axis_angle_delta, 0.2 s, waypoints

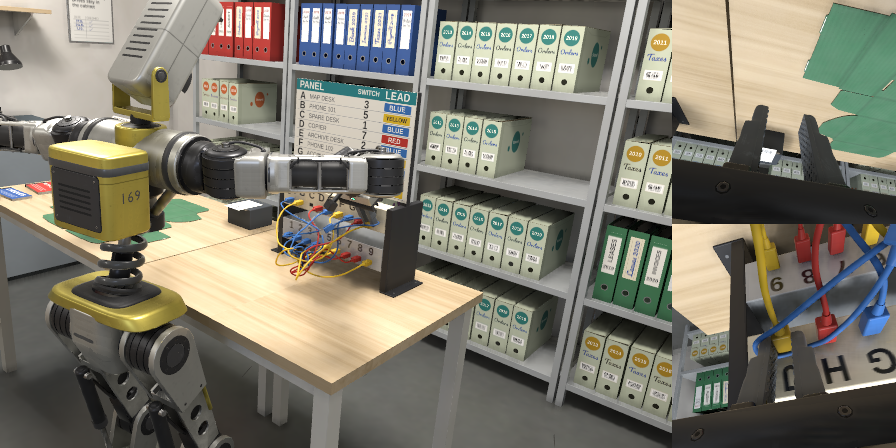R 529 -303 203, 57 -11 -82, 19 98 0, 15. L 377 379 186, 49 -9 -87, 18 98 0, 29. Base. Camera -805 -941 647, 83 46 -30, 50 -86 7

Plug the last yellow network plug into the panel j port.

right position: 0.2 -0.1 0.0; rotation: -0.13 -0.89 0.44 1.4; gripper: 0.0
left position: 0.2 0.0 -0.1; rotation: 0.18 0.98 0.02 0.2
base: 0.1 0.0 0.0
